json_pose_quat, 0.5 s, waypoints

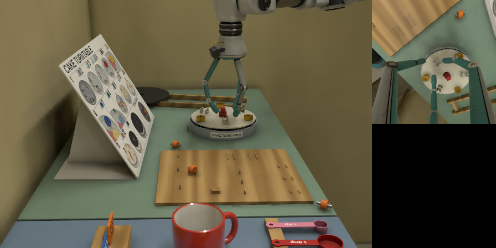R 465 -523 83, 0 1 -100, 6 -100 -1, 53, tips 0 -33 199, 29 16 199, -29 16 199. Base. Camera 1000 474 459, -35 -87 -35, -92 38 -1
{"arm": {"position": [0.465, -0.523, 0.083], "rotation": [0.003, -1.000, -0.028, 0.001], "gripper": 0.053, "thumb": [0.000, -0.033, 0.199], "index": [0.029, 0.016, 0.199], "middle": [-0.029, 0.016, 0.199]}, "base": [0.000, 0.000, 0.000]}

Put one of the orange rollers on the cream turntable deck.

{"arm": {"position": [0.597, -0.506, 0.077], "rotation": [-0.002, -0.951, -0.309, 0.000]}, "base": [0.000, 0.001, 0.000]}
